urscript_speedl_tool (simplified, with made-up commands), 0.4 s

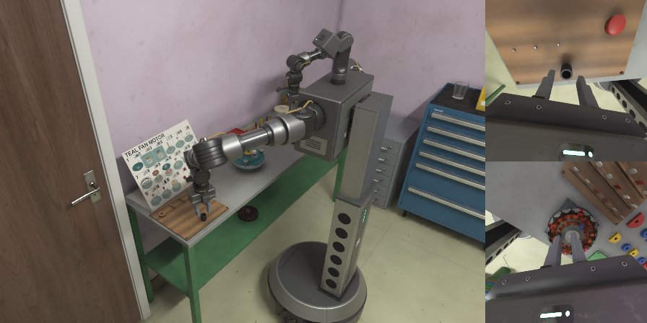R 285 937 1962, 0 100 -1, -18 1 98, 19. L -175 1070 1226, 0 100 0, 86 0 51, 42. Base. Camera 1121, 0 55 84, 100 0 0

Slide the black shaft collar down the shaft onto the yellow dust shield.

right: speedl(in_tool([0.000, 0.000, 0.000, 0.00, 0.00, 0.00]), a=5)
right: rq_move(212)
left: speedl(in_tool([0.000, 0.002, 0.041, 0.00, 0.00, 0.00]), a=5)
left: rq_move(158)
set_base([0.000, 0.000, 0.000])
